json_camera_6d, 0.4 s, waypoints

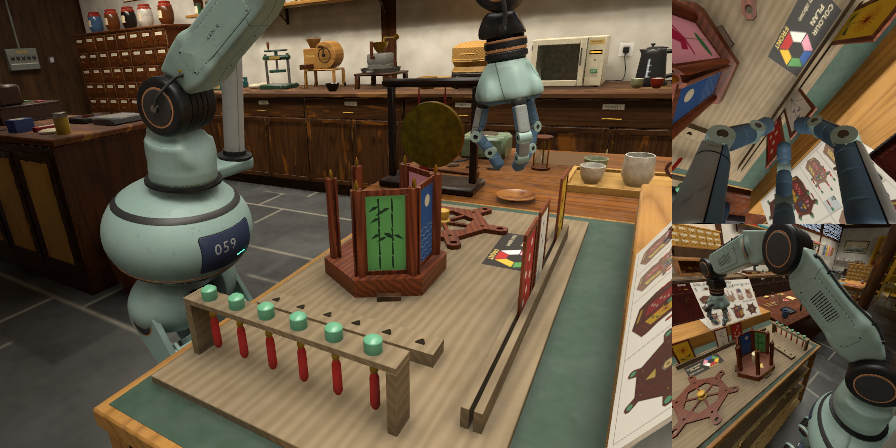R 277 -102 738, 17 94 29, 86 0 -52, 27, tips 0 -22 147, 19 11 146, -19 11 147. Base. Camera 1212, -6 -93 -36
{"arm": {"position": [0.277, -0.102, 0.738], "rotation": [0.488, -0.336, 0.805, 0.856, 0.003, -0.517], "gripper": 0.027, "thumb": [0.000, -0.022, 0.147], "index": [0.019, 0.011, 0.146], "middle": [-0.019, 0.011, 0.147]}, "base": [0.000, 0.000, 0.000]}

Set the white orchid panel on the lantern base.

{"arm": {"position": [0.319, -0.062, 0.720], "rotation": [0.531, -0.331, 0.780, 0.829, 0.014, -0.559], "gripper": 0.027, "thumb": [0.000, -0.022, 0.147], "index": [0.019, 0.011, 0.146], "middle": [-0.019, 0.011, 0.146]}, "base": [0.000, 0.000, 0.000]}
